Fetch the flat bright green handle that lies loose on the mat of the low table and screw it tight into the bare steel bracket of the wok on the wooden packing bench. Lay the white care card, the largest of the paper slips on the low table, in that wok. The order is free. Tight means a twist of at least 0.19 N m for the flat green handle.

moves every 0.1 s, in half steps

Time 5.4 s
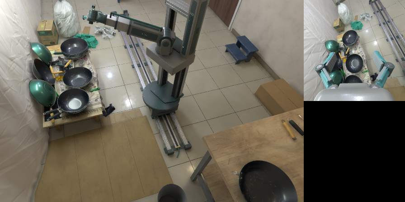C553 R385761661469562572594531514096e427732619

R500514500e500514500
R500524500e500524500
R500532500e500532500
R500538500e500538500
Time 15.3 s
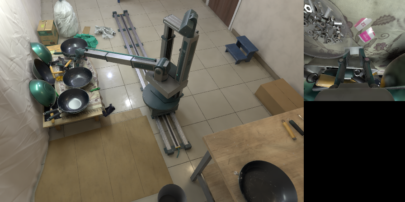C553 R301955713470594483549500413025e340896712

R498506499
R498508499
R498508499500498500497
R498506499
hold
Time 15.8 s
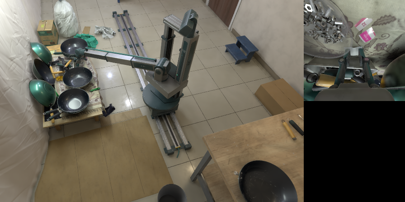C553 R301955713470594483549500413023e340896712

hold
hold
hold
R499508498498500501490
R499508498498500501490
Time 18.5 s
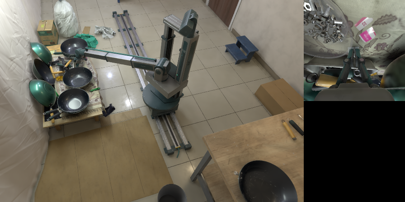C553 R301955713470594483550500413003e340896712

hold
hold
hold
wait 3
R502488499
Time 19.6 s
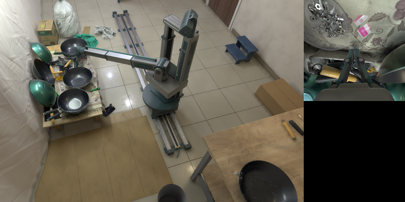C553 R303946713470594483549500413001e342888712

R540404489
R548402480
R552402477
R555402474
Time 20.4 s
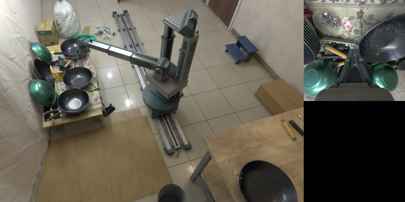C553 R320912706470594483549500413001e360858705

R521460488
R511480495
hold
R500498500
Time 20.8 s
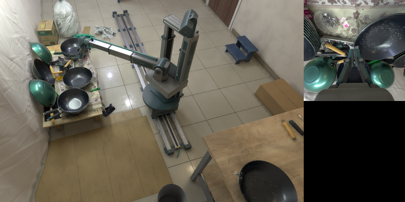C553 R323907704471594483549500413001e362853703

hold
hold
B501502500
B504508500
B507518500
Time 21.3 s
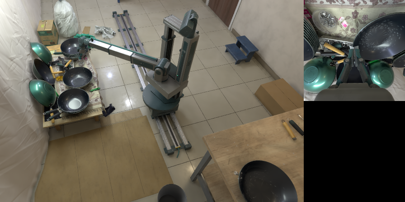C553 R324907702471594483550500413001e363853702

B511527500
B515535500
B518543500
B521549500
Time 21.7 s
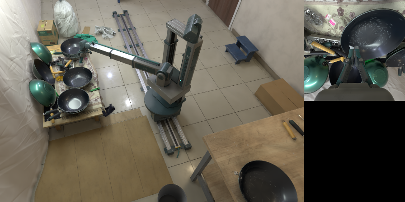C553 R329907685471594483549500413001e368853687

B523554500
B524558500
B525561500
B526561500
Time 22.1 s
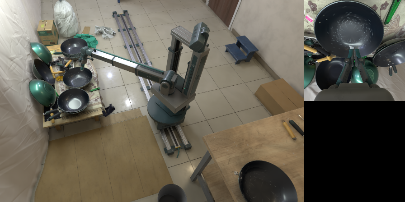C553 R338907658470594483549500413001e376853660

B526561500
B525560500
B524557500
B522552500
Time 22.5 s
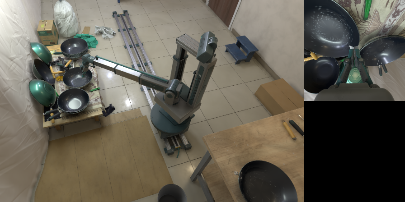C553 R346907631470594483549500413001e385853633

B519546500
B516539500
B513532500
B510523500
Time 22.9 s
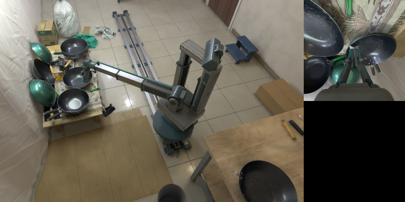C553 R352907614470594483549500413001e391853614

B507514500
hold
hold
hold
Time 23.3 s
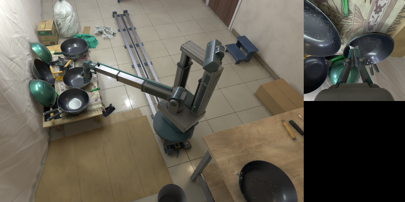C553 R352907612471594483549500413001e392853611

hold
hold
R497490482
R493476460501498502500
R489458430
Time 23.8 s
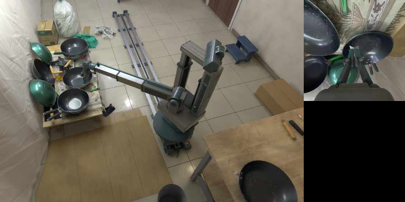C553 R352905609470594483550500413001e392852608

R484446407501496502500
R486440392501496502500
R488438385499496504500
R492436384499496504500
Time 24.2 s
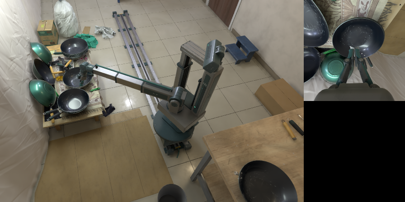C553 R349895591469594483552502414001e390843592

R494438383499496502500
R496440383499494502500
R500440384499494502500
R502442383499494502500
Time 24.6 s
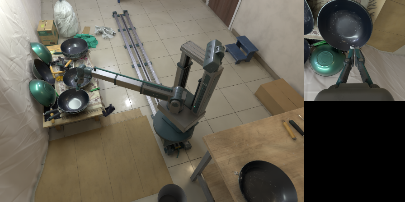C553 R349884570468593482554502416001e391833574

R506442380499496504500
R508444381499496504500
R512446380499496502500
R514446380499494502500
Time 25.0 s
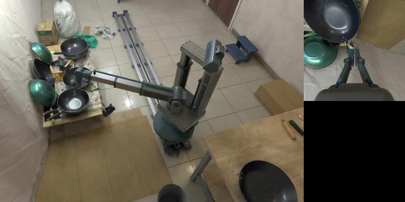C553 R350874548466592481556503417001e393824555

R518448379497494503500
R522448379
R524448381497496503500
R526450380498494501500
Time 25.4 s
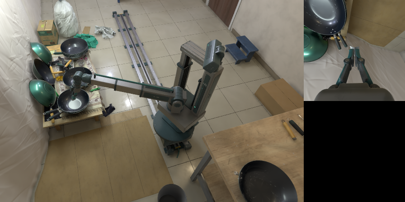C553 R353864526466591479558503419001e398817537

R529450382496494501500
R533454381496494501500
R535454382497494503500
R540454383
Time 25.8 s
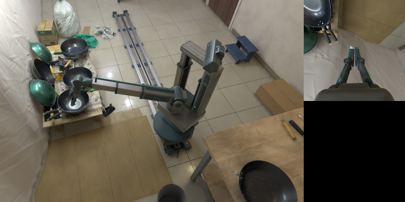C553 R359855505465591476561502421001e403809519

R542456382496494501500
R546458383
R548458384496494501500
R551460386496494501500
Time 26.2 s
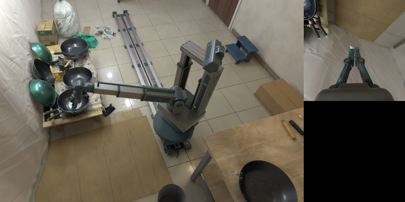C553 R367848484466590474563502423001e411803502

R553458385496494501500
R555460387496494499500
R560462388496494499500
R562464389496494499500
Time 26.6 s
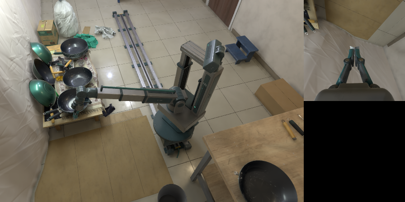C553 R377840463466589471566500425001e419797486

R565464390496494499500
R567466392496494499500
R565466399
R547478431496496501500
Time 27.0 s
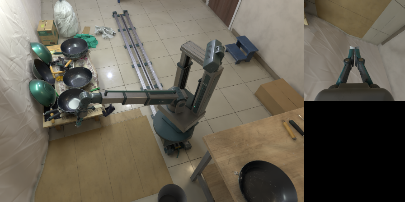C553 R389834444467589468568499427001e429792470

R522490467
hold
hold
R500500500
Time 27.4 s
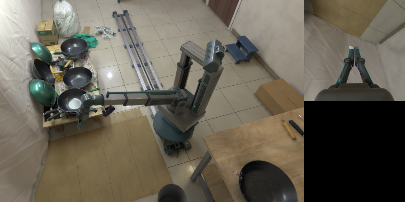C553 R391833440467588466569498428001e432791467

R505498495
R527488463499498498500
R553478429498496499500
R571470405498494499500
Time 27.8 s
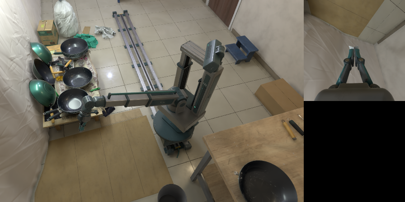C553 R397830432468588465570497429001e435790463

R580470400497494497500
R582470402497494497500
R585472403495494497500
R587470405495494497500
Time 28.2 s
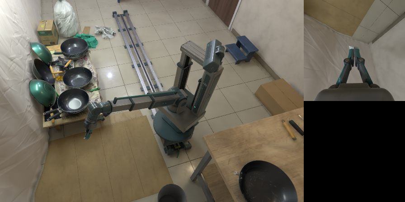C553 R412825414471588463572495431001e447785449

R589472404495494497500
R592474407497494497500
R595474409496494495500
R596474413496494495500
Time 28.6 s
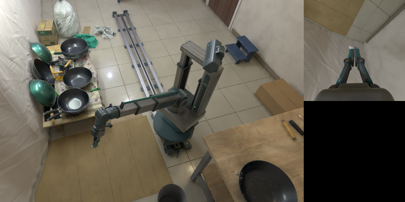C553 R429820397474588460574492434001e460781435

R598474414495494495500
R599476416496494495500
R602476419496494495500
R604476421496492495500
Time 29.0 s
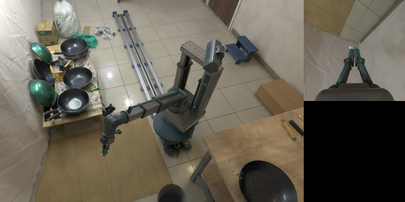C553 R447815382478588458576489436001e473777423

R605476423496492495500
R608476426496494495500
R608478428498494494500
R611478431498494494500
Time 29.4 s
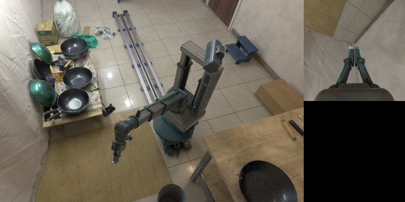C553 R466811369482588456578486439001e488773413

R612478433498494494500
R614478434498494494500
R615480436498494492500
R616480440498492492500
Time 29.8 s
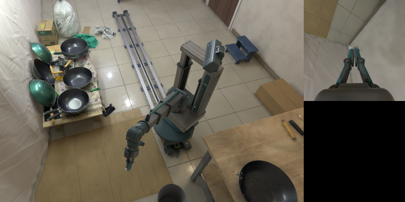C553 R487807357486588454580482442001e503770403

R617480444498492494500
R620480445498494494500
R620480447500494494500
R621480451500494492500
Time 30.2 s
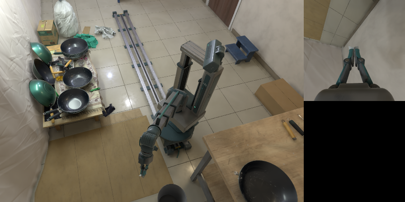C553 R508804347491588454581479445001e520767394

R624480453500494492500
R625480456500494494500
R625482458500494494500
R625482463502494493500
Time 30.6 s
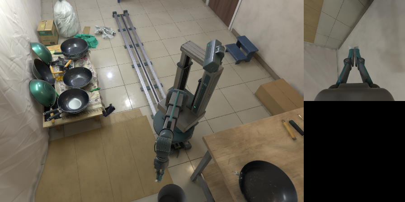C553 R531800339496589454582477448001e536763387

R625482465502494493500
R626480467502494493500
R620482470500494494500
R584488480
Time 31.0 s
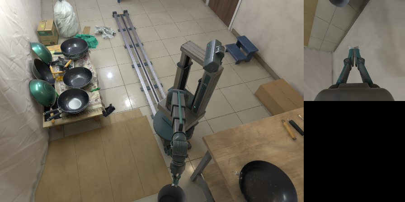C553 R553797333501589455583474450001e554760380

R542494492
hold
hold
hold
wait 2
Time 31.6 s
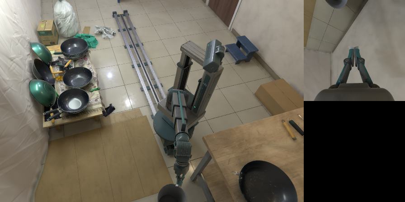C553 R556797333502589455583473451001e557759380

R545494491501498498500
R591488483503496495500
R625482479503494495500
R630482482503494495500
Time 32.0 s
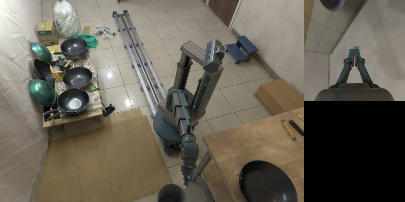C553 R568795330504590456583473452001e567757377

R631482486503494495500
R632484488503496495500
R630484490503496495500
R631482494505494495500
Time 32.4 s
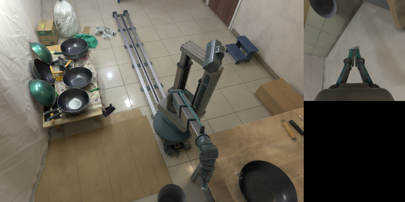C553 R592792328507590457584471454001e586754373

R630482498505494495500
R631482500505494495500
R632482502503496495500
R632482504503494495500
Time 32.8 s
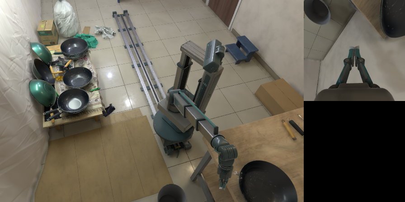C553 R616788328511591460584470455001e605750371

R631482509503494497500
R630482511505494496500
R631482515505496496500
R632482517505496496500
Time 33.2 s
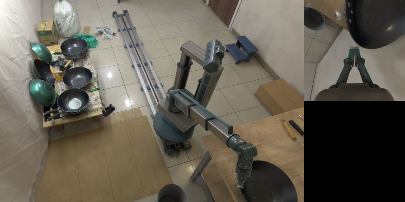C553 R639785329514592463585470457001e625746370

R630482519503496497500
R629484522503496497500
R625490523503496497500
R619504518503496497500
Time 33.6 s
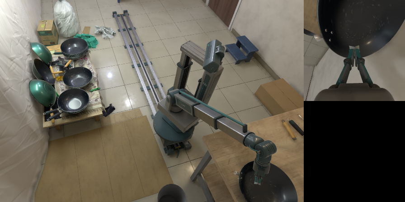C553 R663782333516592465586470458001e645743372

R595532506503496497500
R569556493
R537562485
R519550486
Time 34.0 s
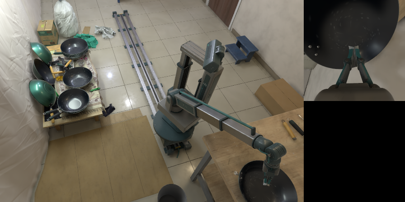C553 R677790333517593467586470459001e657750371

R508530492
hold
hold
hold
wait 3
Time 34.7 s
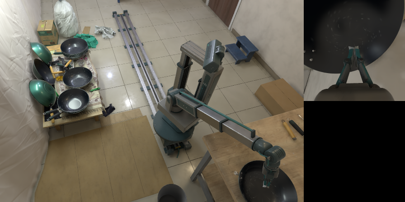C553 R678794332518593467586469459001e657753370

R503518497
R508540492
R513570486
R516586483
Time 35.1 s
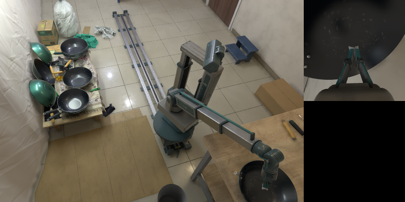C553 R679802330518593467586469459001e658759369

R517586485
R515576487
R509556493
R503538497
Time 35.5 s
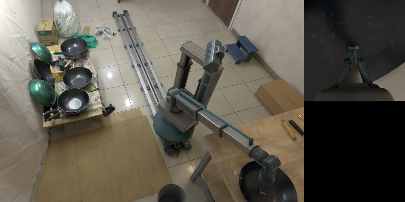C553 R681815328518593467586469459001e661771367

R500520500
R500510500500500500526
hold
hold
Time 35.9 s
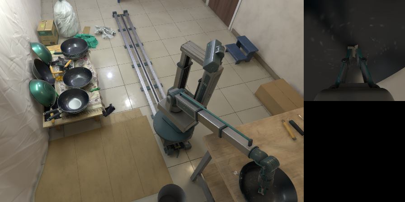C553 R681817328518593467586469459017e661774367

hold
hold
hold
R498498501
R497484503
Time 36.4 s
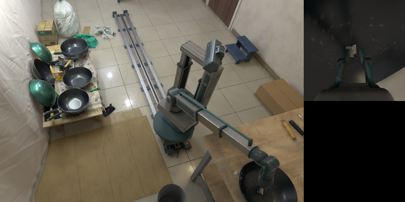C553 R681816328518593467586469459028e661773367

R494464508
R490434515
R483412519500500500504
R472396520
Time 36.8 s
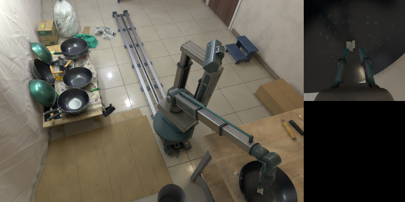C553 R680806330518593467586469459028e659764369

R464396521500500500506
R462402519
R465416516
R472436510
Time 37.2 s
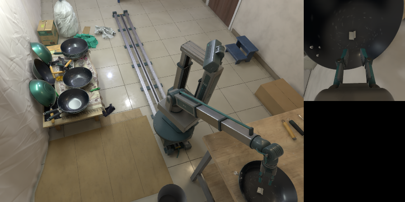C553 R673789334518593467586469459034e653749372

R479456506
R488476503
hold
hold
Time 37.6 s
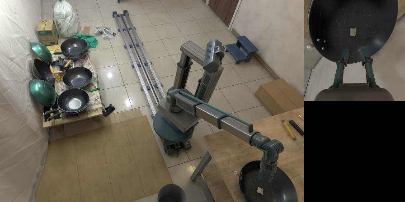C553 R671783335518593467586469459034e651743373

hold
R478504496500502500500
R452510491502506499500
R417516486502512499500
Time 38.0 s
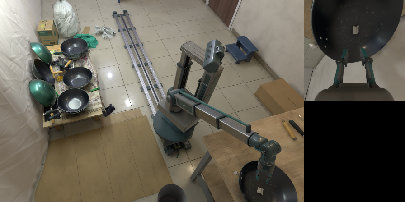C553 R665784334517593467585469457034e648744372

R394520484500516500500
R375520483500518500500
R369522485500518500500
R368522488500520500500
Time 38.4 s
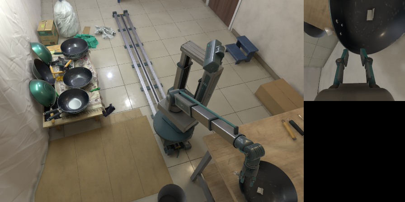C553 R643788331514593465580469448034e631747371

R369522491500520500500
R368522496500520500500
R368522498500520500500
R368524502500520500500
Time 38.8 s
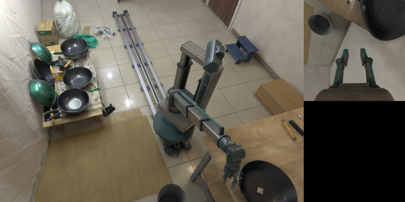C553 R619792330510593464573469439034e612751371

R368524504500522500500
R369524508500522500500
R370522510500522500503
R368522512500520500500
